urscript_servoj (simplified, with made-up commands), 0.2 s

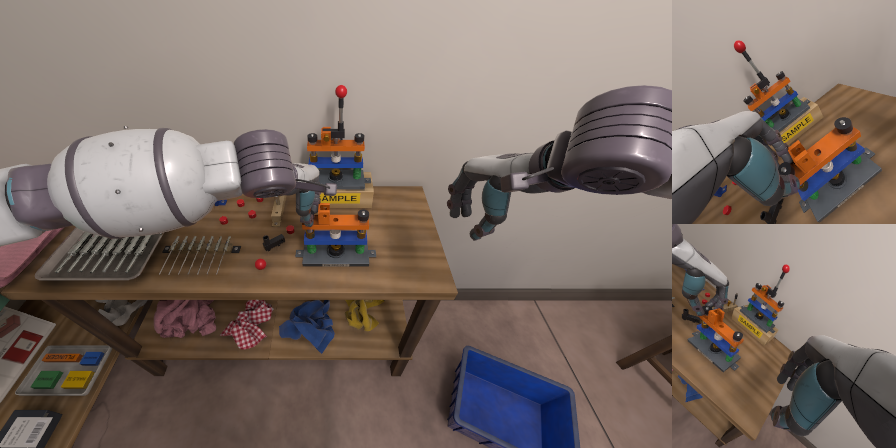R joints 130 74 -104 136 -120 65 -120, 586 -249 245, 0 0 -100, 99 17 0, 37, tips 21 30 153, 33 87 154, 9 87 155. L joints 103 45 -86 120 41 -76 72, 697 66 158, 5 -1 -100, -99 14 -5, 19, tips 29 -36 153, 34 -79 155, 7 -72 153. Torso joints 443. Base. Head 0 46. Camera 215 0 619, 69 0 -72, 0 -100 0
right: servoj([2.2698, 1.2907, -1.8166, 2.3766, -2.0948, 1.1358, -2.0927])
right: rq_move(176)
right: set_thumb([0.021, 0.030, 0.153])
right: set_index([0.033, 0.087, 0.154])
right: set_middle([0.009, 0.087, 0.155])
left: servoj([1.8002, 0.7793, -1.4986, 2.0985, 0.7173, -1.3182, 1.2543])
left: rq_move(215)
left: set_thumb([0.029, -0.036, 0.153])
left: set_index([0.034, -0.079, 0.155])
left: set_middle([0.007, -0.072, 0.153])
set_torso([0.443])
set_base([0.000, 0.000, 0.0000])
set_head([-0.0035, 0.8026])

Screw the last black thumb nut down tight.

right: rq_move(175)
right: set_thumb([0.022, 0.029, 0.153])
left: servoj([1.8003, 0.7763, -1.4981, 2.0968, 0.7193, -1.3190, 1.2554])
left: rq_move(173)
left: set_thumb([0.024, -0.027, 0.153])
left: set_index([0.033, -0.087, 0.154])
left: set_middle([0.008, -0.088, 0.154])
set_base([0.000, 0.000, -0.0002])
